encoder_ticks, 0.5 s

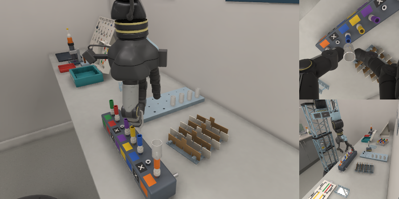R joints 31 59 3 116 -6 5 -78, 536 -244 188, 2 3 -100, 59 81 4, 15, tips 0 -20 175, 30 103 173, 0 18 178, -30 98 176. Torso joints 858. Base. Camera 405 -584 434, 37 78 -50, 90 -44 -2
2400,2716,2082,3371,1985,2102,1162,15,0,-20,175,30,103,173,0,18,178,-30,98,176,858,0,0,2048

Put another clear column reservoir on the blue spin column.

2396,2739,2080,3361,1984,2090,1165,0,0,-7,170,30,109,169,0,-3,169,-30,98,175,858,0,0,2048
